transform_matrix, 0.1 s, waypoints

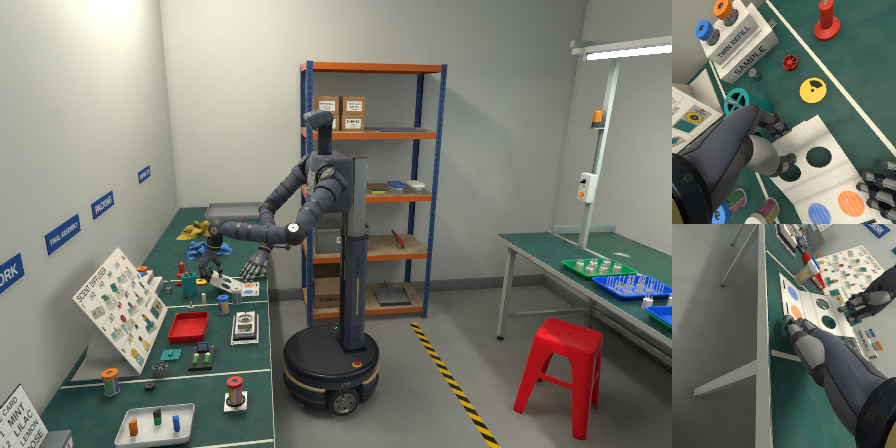R 411 148 776, 21 1 -98, 54 83 12, 30, tips 55 104 74, 27 143 97, 4 153 102, -18 145 97, -40 122 87. L 597 276 866, -39 2 -92, -91 13 39, 22, tips 15 -29 125, 24 -66 126, 7 -66 125, -10 -40 66, -21 -39 60. Base. Camera 630 2073 1620, -28 -92 -29, -96 29 2
right matrix: -0.813 0.542 0.213 0.411 0.556 0.831 0.006 0.148 -0.174 0.123 -0.977 0.776; gripper: 0.030; thumb: 0.055 0.104 0.074; index: 0.027 0.143 0.097; middle: 0.004 0.153 0.102; ring: -0.018 0.145 0.097; little: -0.040 0.122 0.087
left matrix: -0.125 -0.911 -0.393 0.597 -0.992 0.129 0.017 0.276 0.035 0.392 -0.919 0.866; gripper: 0.022; thumb: 0.015 -0.029 0.125; index: 0.024 -0.066 0.126; middle: 0.007 -0.066 0.125; ring: -0.010 -0.040 0.066; little: -0.021 -0.039 0.060
base: 0.000 0.000 0.000

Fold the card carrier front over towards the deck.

right matrix: -0.821 0.551 0.150 0.408 0.541 0.835 -0.104 0.141 -0.183 -0.004 -0.983 0.754; gripper: 0.015; thumb: 0.056 0.104 0.074; index: 0.035 0.130 0.109; middle: 0.007 0.134 0.120; ring: -0.018 0.145 0.098; little: -0.040 0.123 0.084
left matrix: -0.131 -0.905 -0.405 0.602 -0.991 0.135 0.019 0.277 0.037 0.404 -0.914 0.864; gripper: 0.016; thumb: 0.015 -0.032 0.125; index: 0.024 -0.062 0.126; middle: 0.007 -0.062 0.125
